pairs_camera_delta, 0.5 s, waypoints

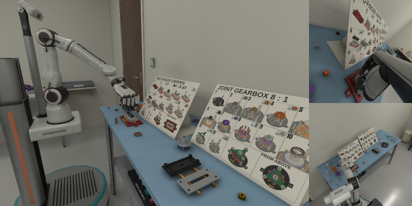R -161 55 1100, 6 97 23, 83 8 -56, 0, tips 24 49 154, 26 78 156, 9 64 89, -14 61 80, -31 59 72. Base. Camera 387, -1 -96 -26

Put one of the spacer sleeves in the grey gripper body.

position x=+0 y=+10 z=+3 rotation rx=-0.1 ry=+0.0 rz=-0.1 grip=-1 thumb thumb_x=+1 thumb_y=+5 thumb_z=-2 index index_x=+1 index_y=-6 index_z=-3 middle middle_x=+0 middle_y=+0 middle_z=+0 ring ring_x=-1 ring_y=+0 ring_z=+0 little little_x=+1 little_y=+0 little_z=+0 | base forward=+0 left=+0 turn_left=+0.0
